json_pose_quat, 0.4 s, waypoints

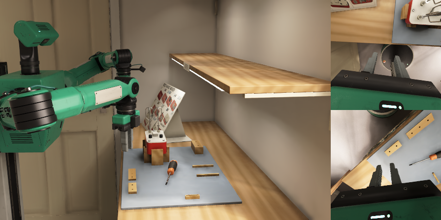R 467 -279 185, 0 1 -100, 42 91 1, 21. L 411 270 251, 5 -1 -100, -3 -100 1, 43. Base. Camera 595 -1499 577, 0 98 -21, 100 -1 -1
{"right": {"position": [0.467, -0.279, 0.185], "rotation": [0.001, -0.213, -0.977, -0.005], "gripper": 0.021}, "left": {"position": [0.411, 0.270, 0.251], "rotation": [0.004, 1.000, -0.015, 0.023], "gripper": 0.043}, "base": [0.000, 0.000, 0.000]}

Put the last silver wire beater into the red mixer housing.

{"right": {"position": [0.467, -0.278, 0.185]}, "left": {"position": [0.401, 0.278, 0.239], "rotation": [-0.001, 1.000, -0.016, -0.003]}}
